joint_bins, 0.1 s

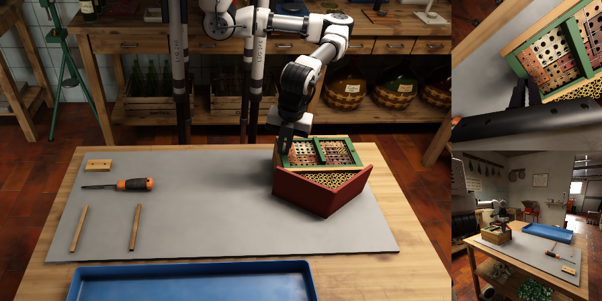R joints -82 90 87 118 88 93 164, 634 165 123, -1 0 -100, 35 94 0, 8. Torso joints 648. Base. Camera 1328 -45 754, -74 5 -67, 5 100 2

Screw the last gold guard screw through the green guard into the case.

128 128 128 128 128 128 129 54 128 128 128 128
